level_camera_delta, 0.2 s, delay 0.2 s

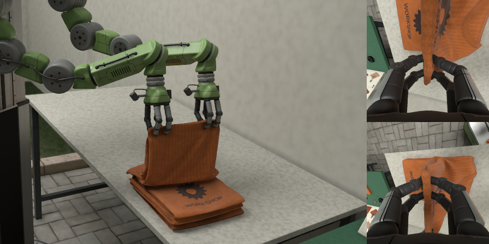R -39 522 1340, 14 96 -23, -50 27 83, 3, tips 18 -11 145, 18 9 144, -18 9 144, -18 -11 145. L 130 521 1440, 14 97 -22, -49 26 83, 4, tips 19 10 145, 18 -10 146, -18 -10 145, -18 9 145. Base. Camera 775, 3 34 94, 100 -8 0

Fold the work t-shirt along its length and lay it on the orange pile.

R501501500500500501497t500521488i500470481m500471482r500532481 L500500500500500500496t500478488i500533480m500533480r500468480 B539471501
